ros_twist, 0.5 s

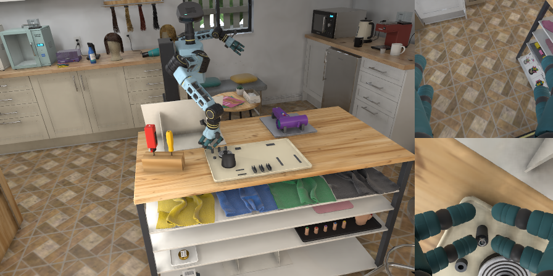R 32 -615 28, -12 21 -97, 87 49 0, 13, tips 19 -14 109, 19 14 109, -19 15 109, -19 -15 109. L 463 276 316, 75 -25 -61, -32 -95 0, 112, tips 19 66 131, 19 -66 131, -19 -66 131, -19 66 131. Base. Camera -185 -1964 793, 14 88 -46, 98 -18 -6

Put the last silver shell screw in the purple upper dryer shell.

right_twist: {linear: {x: -0.001, y: 0.000, z: 0.000}, angular: {x: 0.00, y: 0.00, z: 0.00}}
right_gripper: {position: 0.003}
right_thumb: {thumb_x: 0.000, thumb_y: 0.010, thumb_z: 0.000}
right_index: {index_x: 0.000, index_y: -0.010, index_z: -0.001}
right_middle: {middle_x: 0.000, middle_y: -0.009, middle_z: 0.000}
right_ring: {ring_x: 0.000, ring_y: 0.010, ring_z: 0.000}
left_twist: {linear: {x: 0.000, y: 0.000, z: 0.000}, angular: {x: 0.00, y: 0.00, z: 0.00}}
left_gripper: {position: 0.112}
left_thumb: {thumb_x: 0.000, thumb_y: 0.000, thumb_z: 0.000}
left_index: {index_x: 0.000, index_y: 0.000, index_z: 0.000}
left_middle: {middle_x: 0.000, middle_y: 0.000, middle_z: 0.000}
left_ring: {ring_x: 0.000, ring_y: 0.000, ring_z: 0.000}
cmd_vel: {linear: {x: 0.000, y: 0.000}, angular: {z: 0.000}}
